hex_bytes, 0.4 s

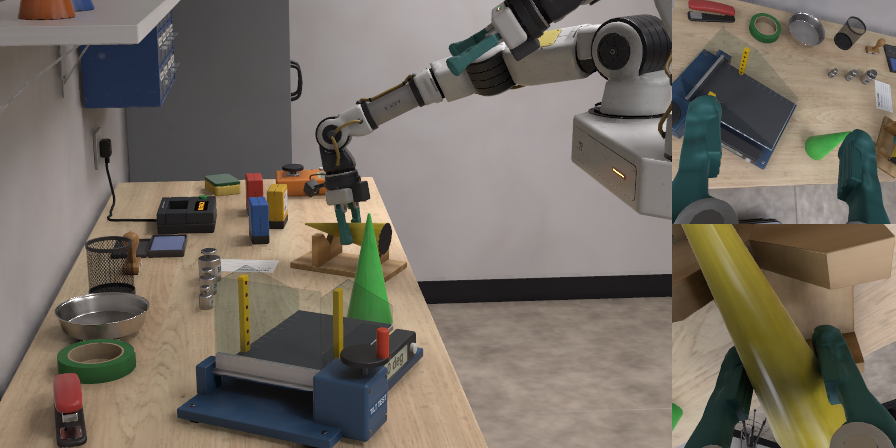R 25 579 1981, 16 97 -17, 46 8 89, 35. L 159 179 1442, -81 56 17, 13 -10 99, 72. Camera 645, 0 27 96, 100 1 0

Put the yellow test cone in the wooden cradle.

8118098547F47F2805FFF8007FF800800800800000
